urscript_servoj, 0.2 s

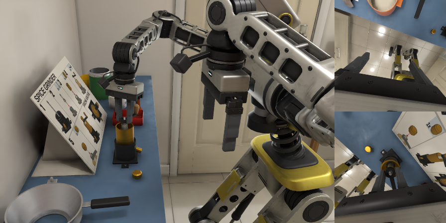R joints 111 36 -109 102 -75 76 7, 446 -124 151, 4 7 -100, 82 -57 0, 28. L joints 134 68 -91 122 -54 113 -119, 282 272 320, 0 0 -100, 0 -100 0, 110. Torso joints 341. Base. Camera 466 743 589, -16 -89 -43, -99 17 2
servoj([1.9372, 0.6276, -1.8976, 1.7849, -1.3080, 1.3267, 0.1197]) # right
rq_move(191) # right
servoj([2.3354, 1.1945, -1.5962, 2.1273, -0.9339, 1.9777, -2.0749]) # left
rq_move(0) # left
set_torso([0.341])
set_base([0.000, 0.000, 0.0000])

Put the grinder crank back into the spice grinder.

servoj([1.9354, 0.5821, -1.9076, 1.7475, -1.2957, 1.3670, 0.1214]) # right
rq_move(255) # right
servoj([2.3352, 1.1949, -1.5964, 2.1266, -0.9342, 1.9780, -2.0760]) # left
set_base([0.000, 0.000, 0.0004])
